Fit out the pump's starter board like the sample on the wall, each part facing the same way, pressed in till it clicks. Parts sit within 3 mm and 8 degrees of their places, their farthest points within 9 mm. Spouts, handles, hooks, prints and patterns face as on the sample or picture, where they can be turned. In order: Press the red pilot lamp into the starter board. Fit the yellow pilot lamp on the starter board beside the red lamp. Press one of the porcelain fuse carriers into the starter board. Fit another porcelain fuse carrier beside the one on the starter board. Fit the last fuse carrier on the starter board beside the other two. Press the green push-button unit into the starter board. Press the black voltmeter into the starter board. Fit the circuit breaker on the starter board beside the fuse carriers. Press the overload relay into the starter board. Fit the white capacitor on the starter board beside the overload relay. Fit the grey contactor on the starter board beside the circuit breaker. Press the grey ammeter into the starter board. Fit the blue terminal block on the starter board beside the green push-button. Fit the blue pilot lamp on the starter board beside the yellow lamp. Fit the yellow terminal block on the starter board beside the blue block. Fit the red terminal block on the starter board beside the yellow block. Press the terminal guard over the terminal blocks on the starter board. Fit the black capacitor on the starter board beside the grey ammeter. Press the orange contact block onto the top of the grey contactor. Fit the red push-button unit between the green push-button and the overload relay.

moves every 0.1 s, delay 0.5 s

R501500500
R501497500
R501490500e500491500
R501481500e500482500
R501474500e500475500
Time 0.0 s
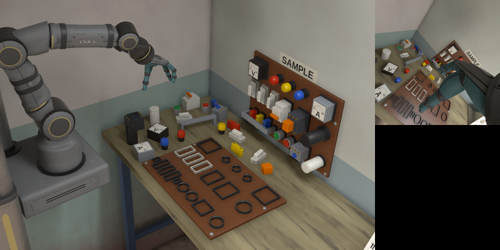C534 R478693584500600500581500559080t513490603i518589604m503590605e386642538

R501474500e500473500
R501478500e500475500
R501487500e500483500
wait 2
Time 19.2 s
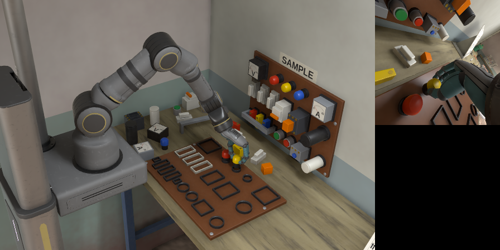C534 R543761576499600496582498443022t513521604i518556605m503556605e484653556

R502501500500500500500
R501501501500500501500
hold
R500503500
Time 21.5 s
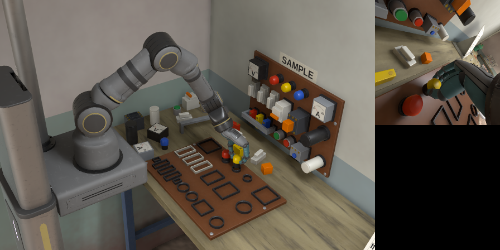C534 R543761576500600497582498443024t512519604i518556605m503556605e484653556

Ri500509500m501509500
Rt500497500
hold
hold
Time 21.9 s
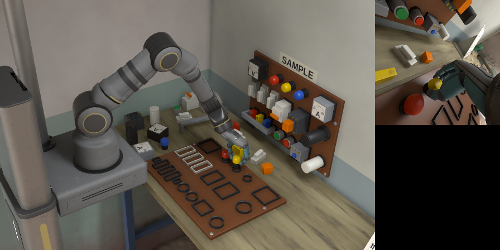C534 R543762576499600497582499443031t512516604i518560605m503560605e484654557

hold
hold
R500499499
hold
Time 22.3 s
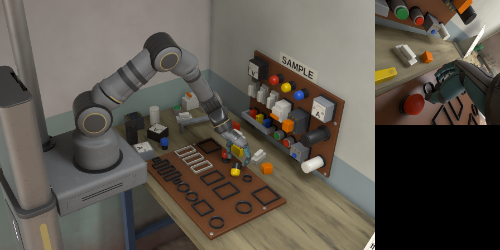C534 R543762576499600497582499443046t512510604i518569605m503569605e484654557

R500497500
R500491500
R500484500
R501478499
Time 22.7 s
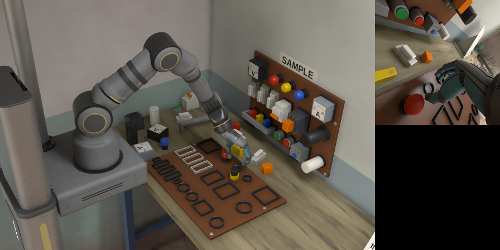C534 R543762576499600497582499443046t512510604i518569605m503569605e484654557

R501476500
R501480500
R500486500
hold
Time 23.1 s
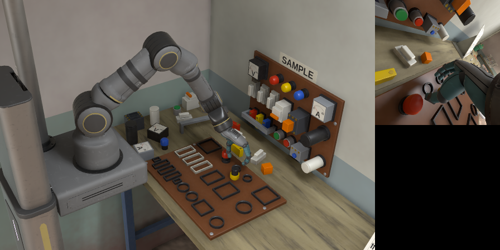C534 R543760576499600497582499443046t512510604i518569605m503569605e483653557

hold
R500499500
hold
hold
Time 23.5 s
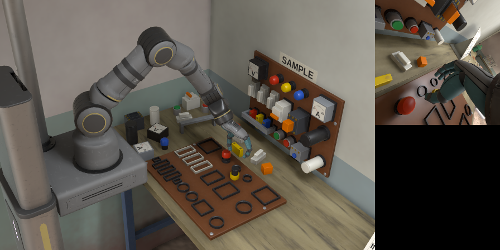C534 R543753576500600497582499443046t512510604i518569605m503569605e480649555

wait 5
R501499499499500501500
R502499498497502502500t501498500i499502500m500502500
R503499496494505505500
R503500495491508507500
R503501493490509508500
R504502493490509509500
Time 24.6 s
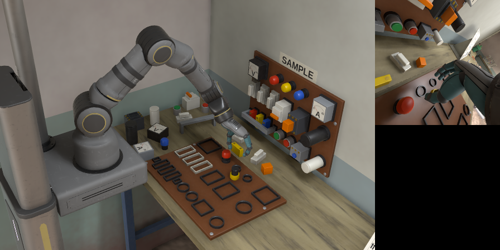C534 R543751576499600496582499443046t512510604i518569605m503569605e479648554

R504503492490510509500
R504503492490510510500
R504503492490510510500
R504503493491510511500
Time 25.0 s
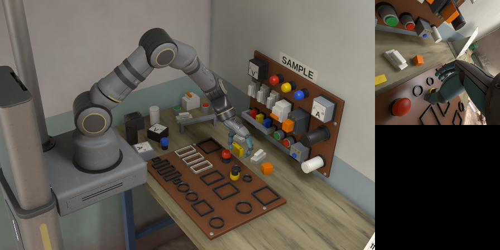C534 R544751574493599489579499438049t513508604i517570605m503571605e481650555

R504504493491510511500
R504505492491510511500
R504506491492509511500
R502507492494507508500
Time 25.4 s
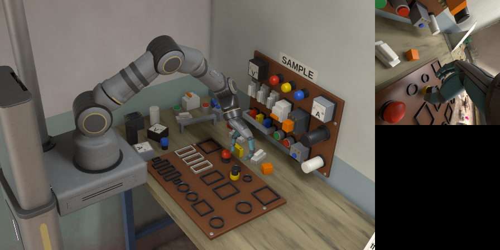C534 R545752572481596479571499430050t513508604i517571605m503571605e486657558

R499508494
R498506496
hold
R500501499
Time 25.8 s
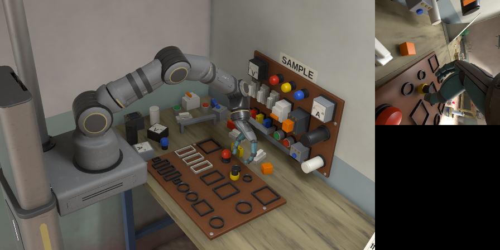C534 R546753569465590472562500422050t513508604i517571605m503571605e490666561

hold
R500500500
hold
R498503498501500500500t500506500i500495500m500495500
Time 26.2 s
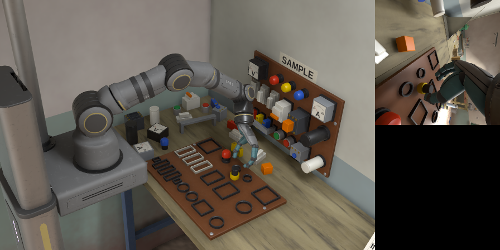C534 R545756567459586470558500419050t513508604i517571605m503571605e492672562

R495509495502500500500
R492516492503500501500i500495500m500495500
R489522491t500504500i500495500m500495500e503501491
R489522492t500504500i500495500m500495500
R491518494i500495500m500495500
R494512496t500503500i501495500m500495500
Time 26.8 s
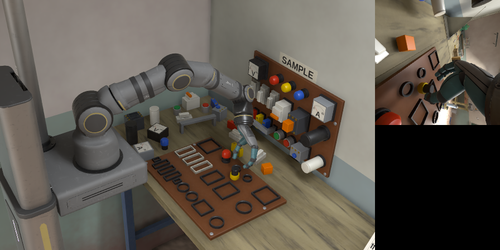C534 R545756567459587471559500419045t513511604i517568605m503569605e492672562

R497506497t499503500i501495500m500495500
Rt499503500i500495500m500495500
R500501499t500504500i500495500m500495500
Rt501500500i500499500m499500500
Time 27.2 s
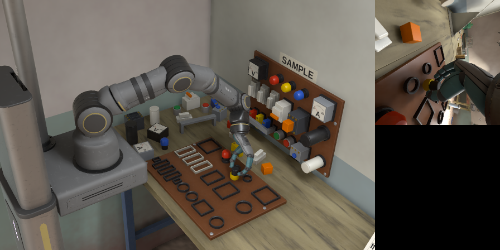C534 R541763564459587473559502419034t513516604i517562605m504562605e493672560

Rt501511498i500494498m500498499
Rt502521494i499488496m500494498
Rt502528490i499483494m501491496
hold
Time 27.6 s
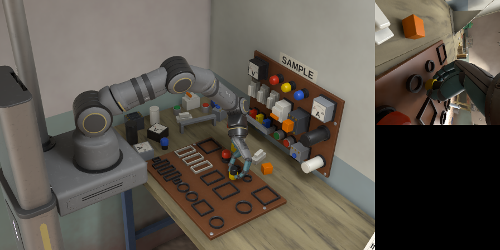C534 R540766563459587473559502419026t513518604i518557606m503557605e494673559

Rt502527490i499482493m501489496
R500498500t503526491i499482494
R500493499
R500485499
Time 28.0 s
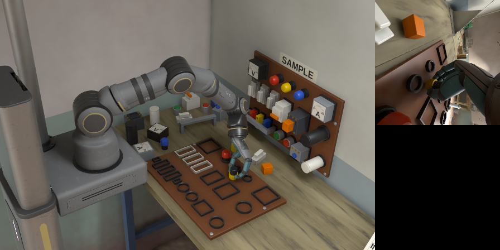C534 R540766563459587473559502419023t513520604i518555605m503557605e494673559

R501478495501499498500
R503475491503498496500
R505479486505497492500
R507485482508496490500
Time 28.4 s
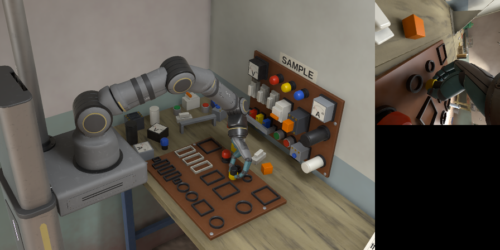C534 R540765563459587473559502419022t513521604i518555605m504556605e493673559

R507491479509496488500
R507494477509495488500
R507496477510495488500
R507497477510495488500
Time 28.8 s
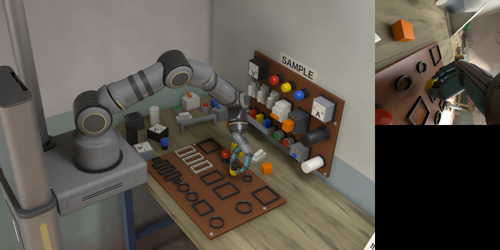C534 R541759561462589474560502420022t513521604i518555605m504556605e492667558

R508498477510495488500e489482481
R507499477510495488500
R507499477511495489500
R507499477511495489500
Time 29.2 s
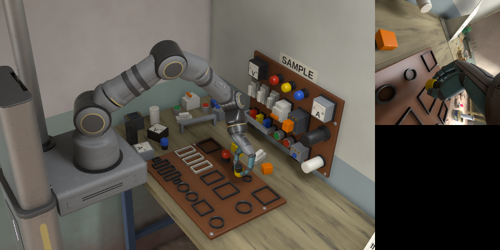C534 R544756555476595482564502423022t513521604i518555605m504556605e488657552

R508499476511496489500
R508500477511496489500
R508501477511495489500
R507501477511495489500
